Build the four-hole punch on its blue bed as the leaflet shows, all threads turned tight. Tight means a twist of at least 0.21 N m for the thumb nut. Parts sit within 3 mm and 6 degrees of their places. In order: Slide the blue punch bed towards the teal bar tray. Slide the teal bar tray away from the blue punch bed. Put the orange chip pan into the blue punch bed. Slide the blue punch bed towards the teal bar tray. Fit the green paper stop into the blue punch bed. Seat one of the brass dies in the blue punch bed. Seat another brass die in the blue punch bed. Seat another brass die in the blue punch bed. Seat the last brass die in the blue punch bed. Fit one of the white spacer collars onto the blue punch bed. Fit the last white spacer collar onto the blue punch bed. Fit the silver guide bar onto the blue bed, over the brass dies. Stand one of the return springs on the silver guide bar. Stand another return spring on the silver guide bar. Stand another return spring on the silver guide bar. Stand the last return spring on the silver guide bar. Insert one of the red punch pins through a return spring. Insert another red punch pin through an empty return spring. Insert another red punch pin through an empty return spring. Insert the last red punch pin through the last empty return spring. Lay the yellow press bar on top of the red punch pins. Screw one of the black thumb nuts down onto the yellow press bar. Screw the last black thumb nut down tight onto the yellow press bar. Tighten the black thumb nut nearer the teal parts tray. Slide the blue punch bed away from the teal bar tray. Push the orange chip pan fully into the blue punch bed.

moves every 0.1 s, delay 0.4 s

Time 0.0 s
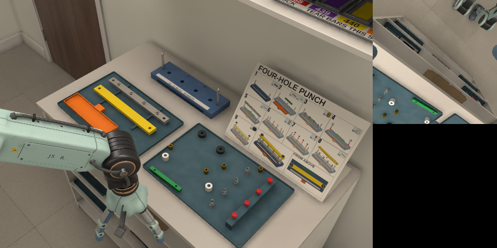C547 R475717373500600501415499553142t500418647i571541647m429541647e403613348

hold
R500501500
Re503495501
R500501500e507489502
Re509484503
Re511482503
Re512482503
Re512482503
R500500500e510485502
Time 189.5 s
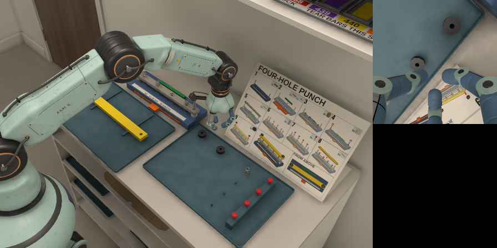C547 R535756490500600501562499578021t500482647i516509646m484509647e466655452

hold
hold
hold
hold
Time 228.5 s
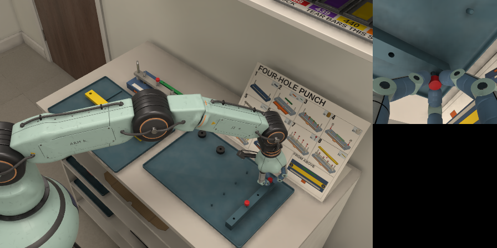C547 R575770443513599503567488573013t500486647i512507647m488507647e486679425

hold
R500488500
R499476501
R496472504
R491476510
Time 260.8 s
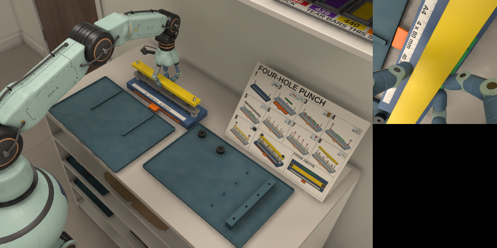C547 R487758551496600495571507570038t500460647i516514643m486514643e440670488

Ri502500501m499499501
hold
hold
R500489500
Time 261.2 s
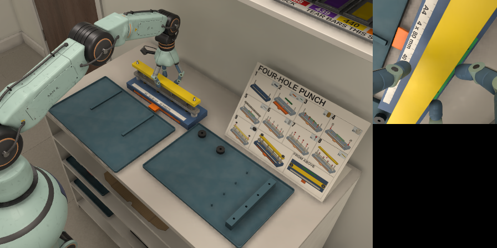C547 R487758551496600495571507570058t500461647i530518646m469519646e440670488

R502479497t500506500i496498500m504497500
R508479485500498500500t500510500
R516485472501497499500t500505500i496498500m505497500
R523489463501496499500t500504500i496497500m505498500
R526491457501495500500t500502500i496497500m504498500
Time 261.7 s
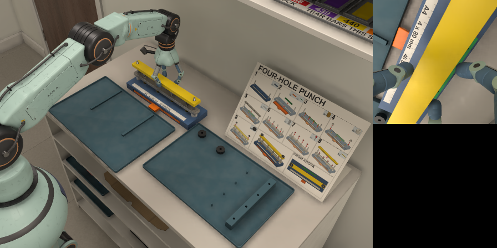C547 R487755551496600495571507570057t500463646i532518646m469518647e440667487

R526494456500495500500i498499500
R527495455500495499500t500507498i492496497m508495497
R528499455501495499500t500502499i497498499m503498499
R530502456501496500500t500499501i500500501m499501501
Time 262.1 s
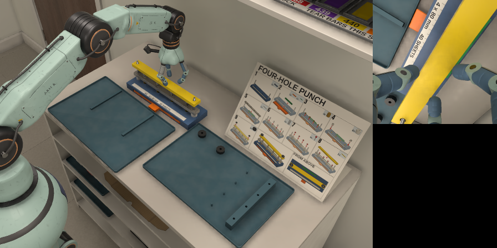C547 R495748538497600496567505574043t500471646i526515646m474515647e444655478

R530507457500496500500
R530511459500495499500t500498501i502501501
R530516461501495499500
R530520463501496499500m499500500
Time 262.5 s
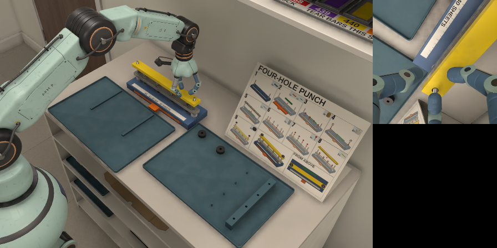C547 R506747521499600497562503578032t500476645i521512645m480512645e447649470

R531524464500496499500
R531525466500496499500
R529527468501496500500
R527528471501496499500
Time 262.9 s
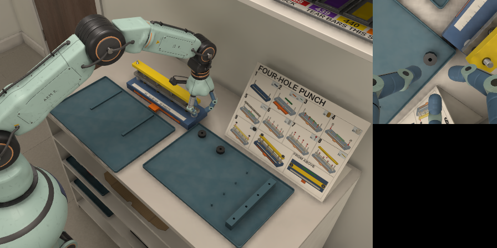C547 R519752503499600499556502583038t500473647i524514647m477514647e455650461

R517525482
R508521492
R503512499
R500504500500500500500
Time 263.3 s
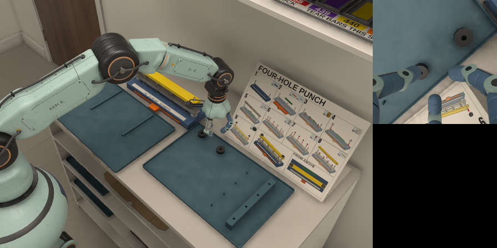C547 R535765486499600500550500586039t500472647i524514647m476514647e466663453

hold
hold
R499508500
R498516499
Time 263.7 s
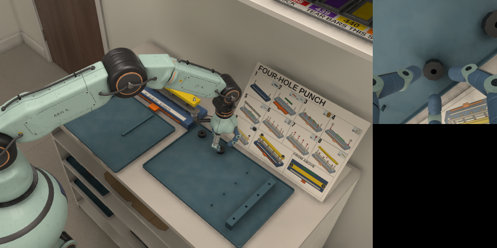C547 R538772483500600500549500587039t500472647i524514647m476514647e468668452

R498517499
R499513500
R500507500
R500503500
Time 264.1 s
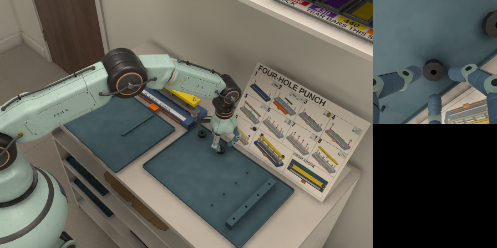C547 R538774483500600500549500587039t500472647i524514647m476514647e468670452

hold
Rt500505500i496498500m505497500
hold
Rt500505500i496498500m505497500
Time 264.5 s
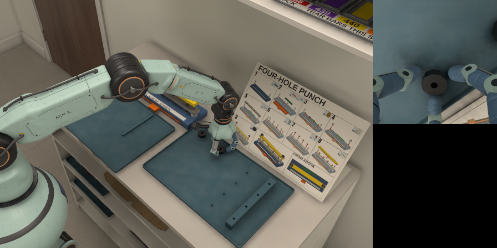C547 R537779482500600500549500587039t500472647i524514647m476514647e469672453

Rt500505500i496497500m505497500
Rt500501500i496497500m501499500
Ri496497500
Rt500506497i494497497m508495496
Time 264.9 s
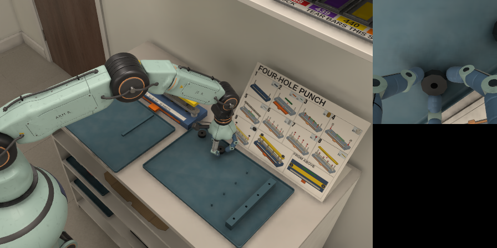C547 R537779482500600500549500587031t500477647i521512647m480512647e469672453

Rt500511496i490495495m513492494
Rt500512495i489494494m514492493
hold
Rt500510496
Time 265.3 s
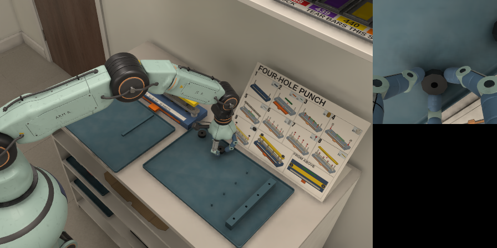C547 R537779482500600500549500587027t500478647i518510647m481511647e469672453

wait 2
R499489501
R498479503500499500500
R496479507500494500500
R494485510500488500500
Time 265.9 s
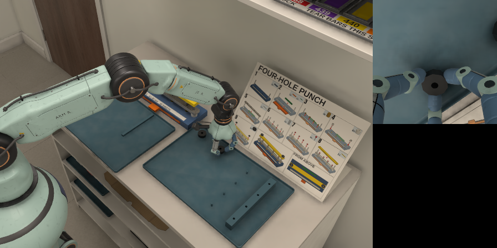C547 R537779482500600500549500587025t500479647i517511646m482511647e469672453

R495489510500484500500
R495491509499483501500
R494492510499482501500
R494492510500482500500
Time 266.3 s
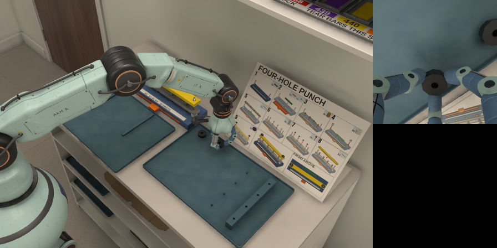C547 R536771485501600500541499591025t500479647i517511646m482511647e466666454

R494492510500482500500
R494491510500482500500
R494491511500482500500
R493490512500482500500
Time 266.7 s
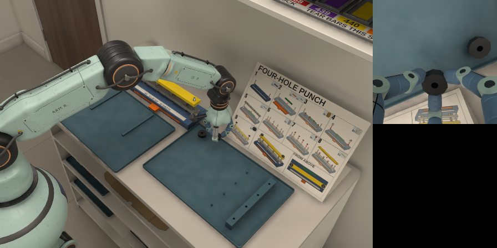C547 R533768489500600500518500598025t500479647i517511646m482511647e465664455

R493491511500482501500i490492494
R494491511500482501500
R494491511500482500500
R493490512500482500500
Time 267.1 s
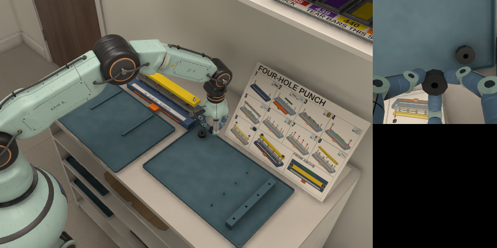C547 R531764494501600500491500600025t500479647i517511646m482511647e463661457

R493491511500482500500
R494492511500482500500i489494495m512492494
R494492511500482500500
R493491511500482500500
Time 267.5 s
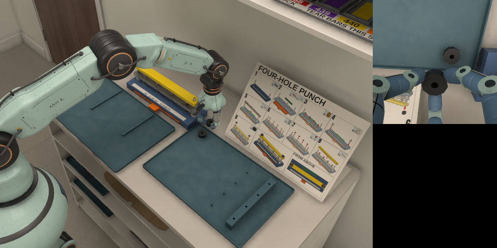C547 R527759499500600500460500592025t500479647i518510646m482511647e460658460

R493492511500482500500
R494492511500482500500
R494493511500482501500
R494493510500482501500
